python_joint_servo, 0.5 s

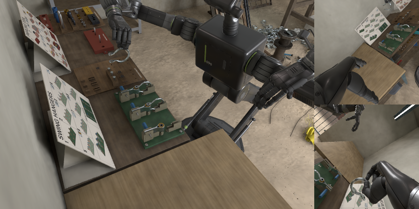R joints 120 60 -77 95 133 -57 -49, 522 -171 301, 41 38 -83, 9 89 45, 0, tips 18 38 105, 19 54 108, 7 45 62, -10 43 56, -22 42 51. L joints 128 80 -55 108 114 -109 12, 326 366 311, 0 0 -100, -87 49 0, 96, tips 15 12 123, 21 -106 124, 4 -106 125, -13 -107 122, -28 -104 102. Torso joints 171. Base. Camera 999 546 861, -48 -52 -71, -75 67 2
right.servo_j([2.089, 1.050, -1.350, 1.666, 2.313, -0.991, -0.847])
right.gripper.move(0.000)
right.move_thumb(0.018, 0.038, 0.105)
right.move_index(0.019, 0.054, 0.108)
right.move_middle(0.007, 0.045, 0.062)
right.move_ring(-0.010, 0.043, 0.056)
right.move_little(-0.022, 0.042, 0.051)
left.servo_j([2.227, 1.403, -0.957, 1.887, 1.997, -1.898, 0.203])
left.gripper.move(0.096)
left.move_thumb(0.015, 0.012, 0.123)
left.move_index(0.021, -0.106, 0.124)
left.move_middle(0.004, -0.106, 0.125)
left.move_ring(-0.013, -0.107, 0.122)
left.move_little(-0.028, -0.104, 0.102)
torso.move(0.171)
base.move(0.000, 0.000, 0.000)

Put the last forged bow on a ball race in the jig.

right.servo_j([2.159, 0.904, -1.460, 1.902, 2.078, -0.712, -0.486])
right.move_thumb(0.019, 0.054, 0.094)
right.move_index(0.023, 0.037, 0.095)
right.move_middle(0.007, 0.045, 0.063)
right.move_ring(-0.010, 0.042, 0.056)
right.move_little(-0.021, 0.041, 0.051)
left.servo_j([2.229, 1.402, -0.956, 1.885, 1.998, -1.900, 0.204])
